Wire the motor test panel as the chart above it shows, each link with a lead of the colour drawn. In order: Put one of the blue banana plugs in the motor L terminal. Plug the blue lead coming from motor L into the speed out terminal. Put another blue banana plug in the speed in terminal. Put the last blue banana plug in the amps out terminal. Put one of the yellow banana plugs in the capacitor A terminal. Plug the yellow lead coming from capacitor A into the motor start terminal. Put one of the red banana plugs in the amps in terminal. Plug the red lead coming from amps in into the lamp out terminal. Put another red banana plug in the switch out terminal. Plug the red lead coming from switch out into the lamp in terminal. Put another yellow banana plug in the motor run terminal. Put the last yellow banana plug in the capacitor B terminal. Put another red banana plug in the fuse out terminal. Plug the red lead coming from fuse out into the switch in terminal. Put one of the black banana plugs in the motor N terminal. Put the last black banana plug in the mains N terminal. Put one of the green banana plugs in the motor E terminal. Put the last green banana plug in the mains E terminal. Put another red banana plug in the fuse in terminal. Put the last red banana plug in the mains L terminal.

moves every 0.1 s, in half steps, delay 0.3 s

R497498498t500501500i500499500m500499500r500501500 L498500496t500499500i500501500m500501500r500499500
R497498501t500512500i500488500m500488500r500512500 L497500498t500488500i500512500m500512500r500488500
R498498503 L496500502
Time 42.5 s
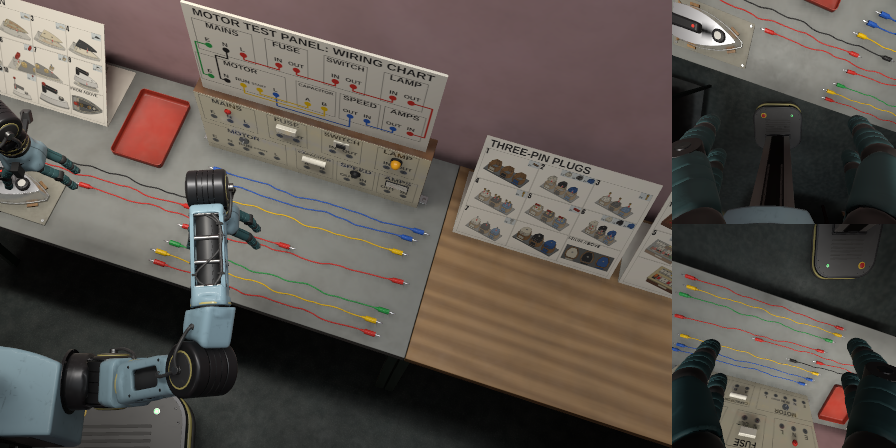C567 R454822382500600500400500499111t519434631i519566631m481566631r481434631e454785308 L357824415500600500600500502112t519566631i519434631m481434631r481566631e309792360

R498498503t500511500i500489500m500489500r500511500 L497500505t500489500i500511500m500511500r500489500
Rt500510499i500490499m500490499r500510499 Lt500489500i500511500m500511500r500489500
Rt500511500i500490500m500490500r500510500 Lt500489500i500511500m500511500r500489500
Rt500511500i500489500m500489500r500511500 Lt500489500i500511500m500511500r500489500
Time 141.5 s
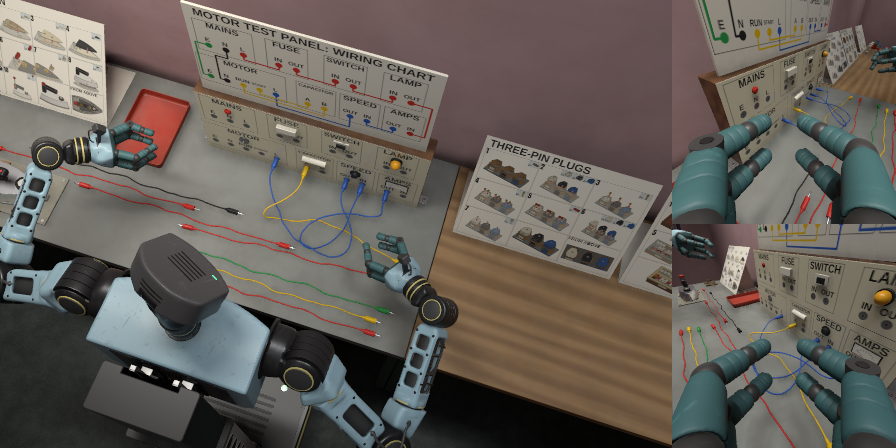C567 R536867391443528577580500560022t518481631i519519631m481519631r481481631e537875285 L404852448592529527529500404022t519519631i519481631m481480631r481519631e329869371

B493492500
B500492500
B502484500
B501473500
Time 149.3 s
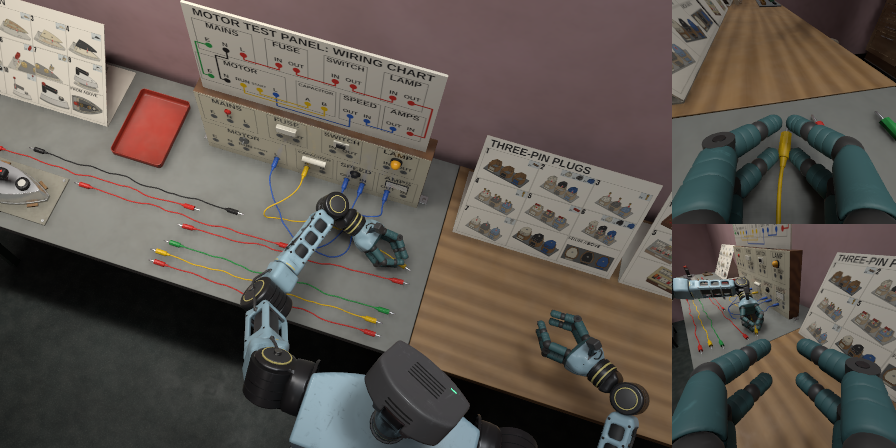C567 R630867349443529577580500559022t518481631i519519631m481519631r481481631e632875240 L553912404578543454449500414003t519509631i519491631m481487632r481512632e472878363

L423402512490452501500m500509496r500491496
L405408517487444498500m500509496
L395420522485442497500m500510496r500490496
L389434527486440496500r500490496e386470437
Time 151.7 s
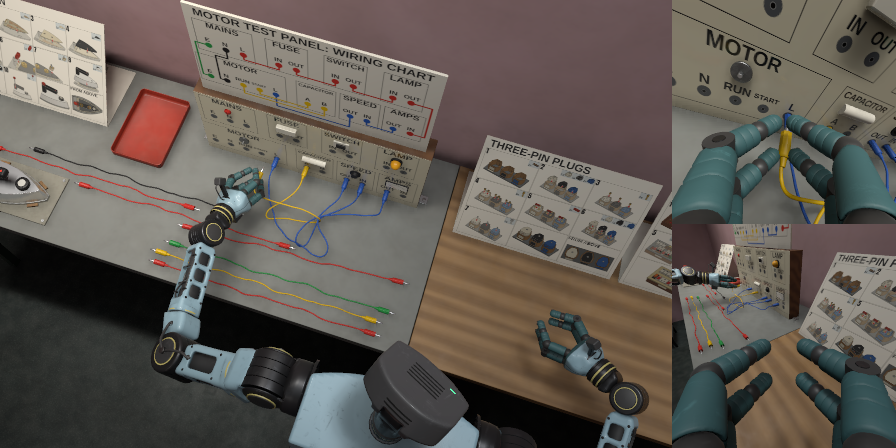C567 R630867349443529577580500559022t518481631i519519631m481519631r481481631e633875240 L458898455542529586587460471003t519510631i519490631m481488632r481512632e428873332

hold
Lr500482492
hold
Lm500519491
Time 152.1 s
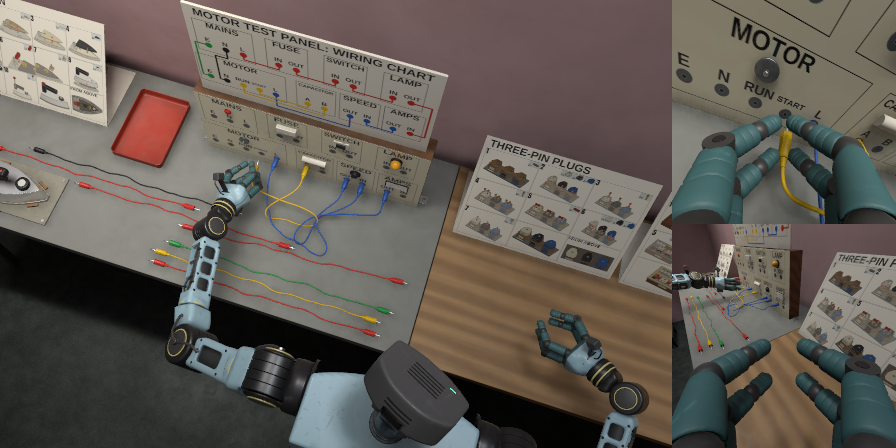C567 R630867349443529577580500559022t518481631i519519631m481519631r481481631e632875240 L456903461537529588588460476003t519510631i519490631m481489632r481512632e433876337

Lr500481491
hold
Lm500520491
Lr500480490
hold
L501500503500498500500m500520490
L502504508r500479490
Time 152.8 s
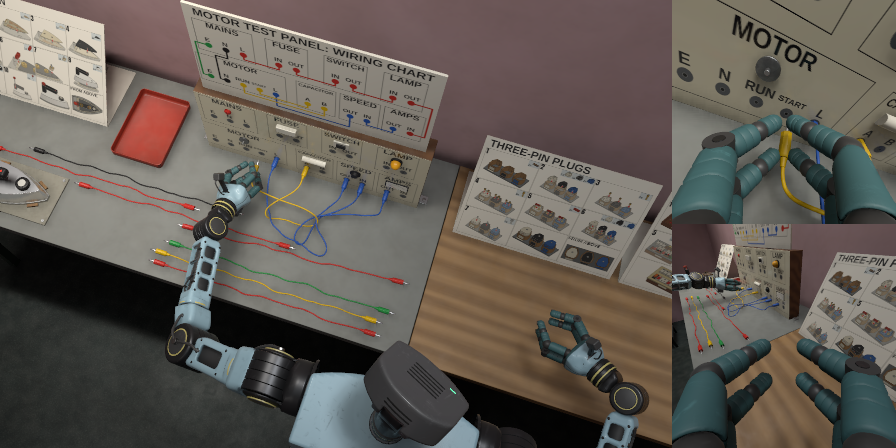C567 R630867349443529577580500559022t518481631i519519631m481519631r481481631e632875240 L456904461537529589589460476003t519510631i519490631m481489632r481512632e433876337

L506504513498498499500m500521490
L506504516
L506502516r500478489
L505500518m500521489
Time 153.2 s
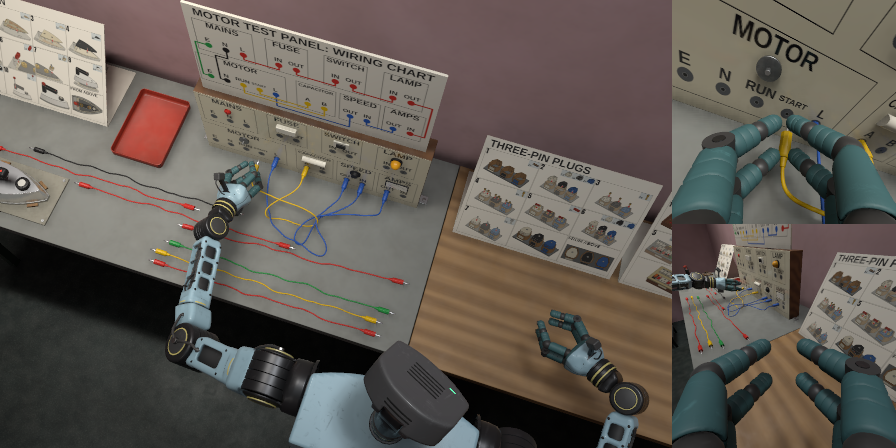C567 R630867349443529577580500559022t518481631i519519631m481519631r481481631e632875240 L456904462536529589589460477003t519510631i519490631m481489632r481512632e433876337

L505498518m500522489
L505498515r500477489
L502496511
L502492508r500477488
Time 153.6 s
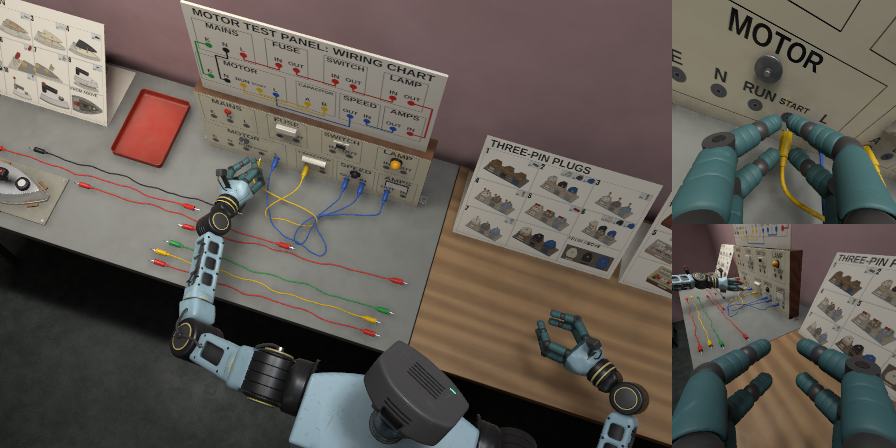C567 R630867349443529577580500559022t518481631i519519631m481519631r481481631e632875240 L457905465536529589589459478003t519510631i519490631m481489632r481512632e436877341

L501490506m500523488
L502490508r500476488
hold
Lr500476487
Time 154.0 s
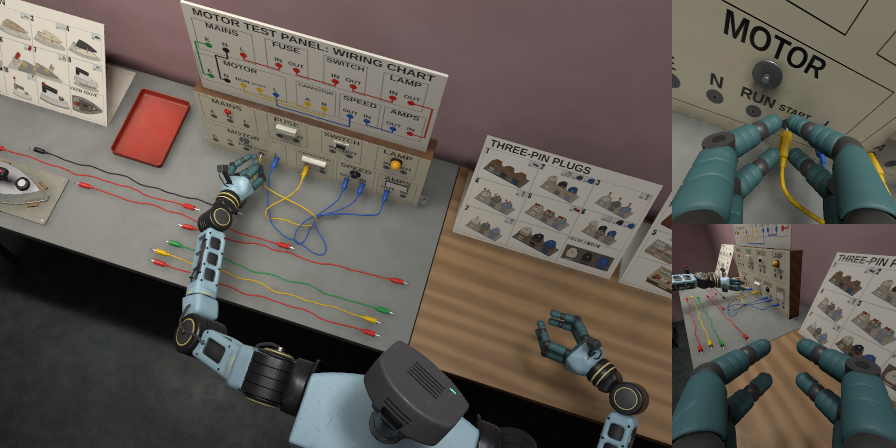C567 R630867349443529577580500560022t518481631i519519631m481519631r481481631e632875240 L458904467536529589589459478003t519510631i519490631m481489632r481511632e437877343

hold
Lm500524487r500475487
hold
hold
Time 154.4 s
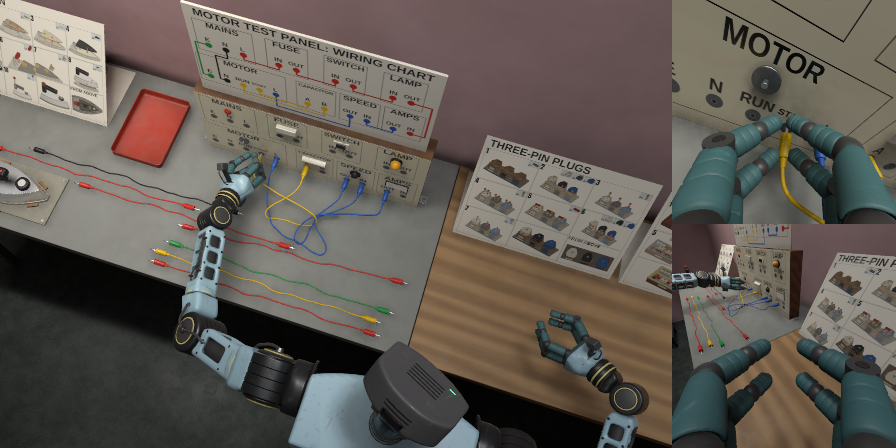C567 R630867349443529577580500560022t518481631i519519631m481519631r481481631e633875240 L458903468536530589589459478003t519510631i519490631m481489632r481511632e437876344

L503496507m500525487
L503494509r500474486
L506494513
L506498516m500525486
L506498513m500526486
L506498516
L507500519r500473486
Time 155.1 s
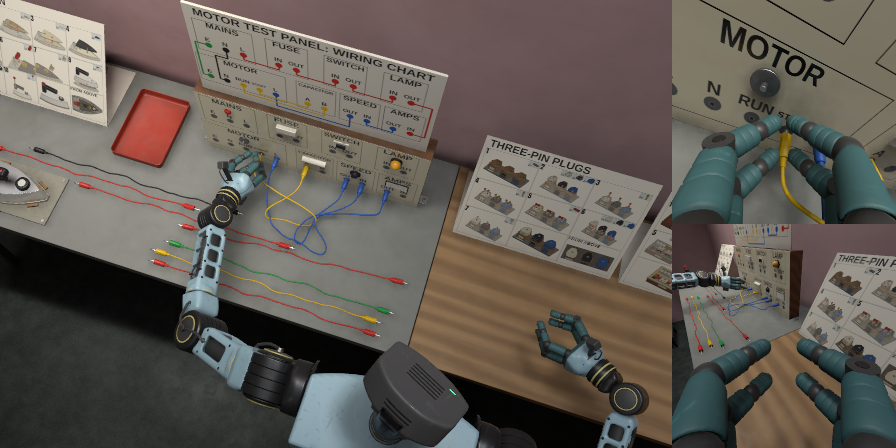C567 R630867349443529577580500559022t518481631i519519631m481519631r481481631e633875240 L458903469536530588589459478003t519510631i519490631m481489632r481511631e438876345

L509500523
Lr500473485
L507502514m500527485
hold
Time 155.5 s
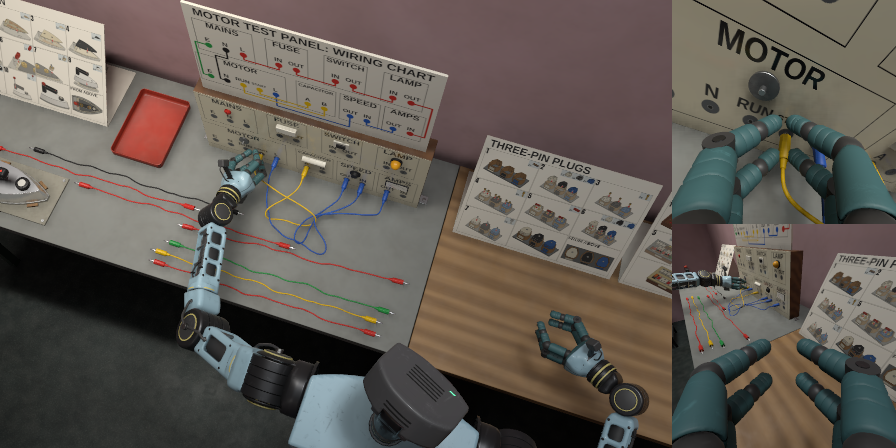C567 R630867349443529577580500560022t518481631i519519631m481519631r481481631e633875240 L459903470536530588589459478003t519510631i519490631m481489631r481511631e439876346

Lr500472485
Lm500528485
hold
L503500507500498500500
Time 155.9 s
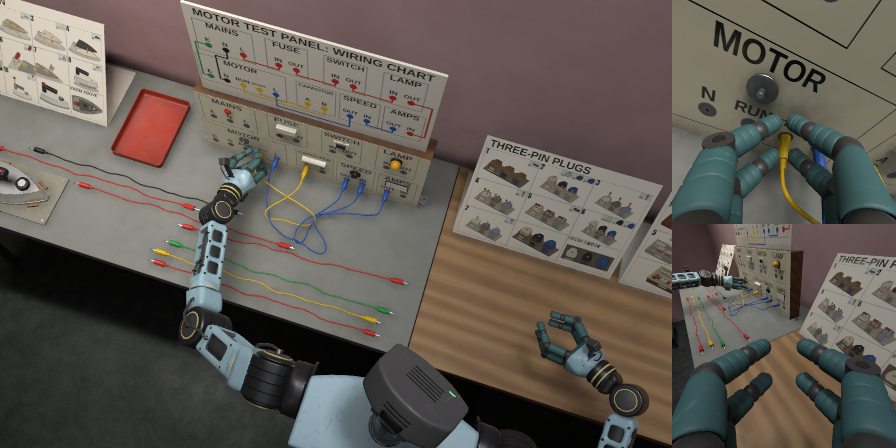C567 R630867349443529577580500560022t518481631i519519631m481519631r481481631e633875240 L459903471536530588589459478003t519510631i519490631m481489631r481511631e440876347

L498500499t500504500i500496500m500525486r500475486
L498500499t500516500i500484500m500512490r500488490
Lt500516500i500484500m500509490r500491491
Lm500507491r500493491
Lm500504494r500495494
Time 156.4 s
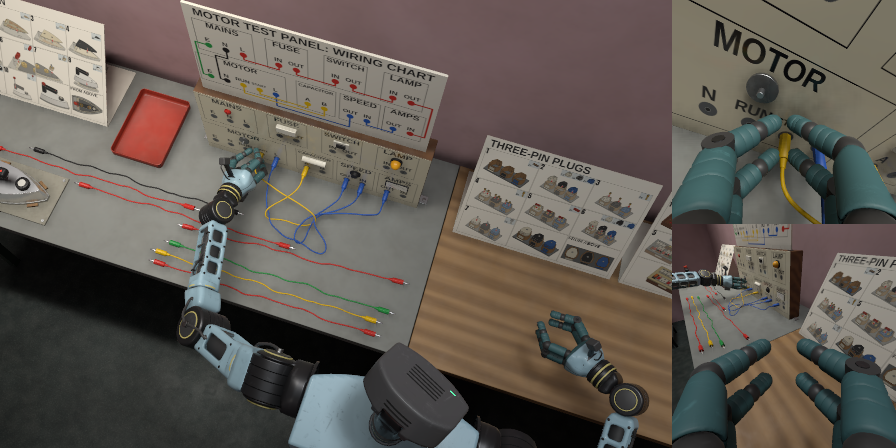C567 R630867349443529577580500559022t518481631i519519631m481519631r481481631e632875240 L459903471536531588589460478006t519511631i519489631m481489631r481511631e439875347

L499498494500500500500m500502497r500498496
Lm500500499r500500498
Lm500497501r500502500
Lm500494502r500505502
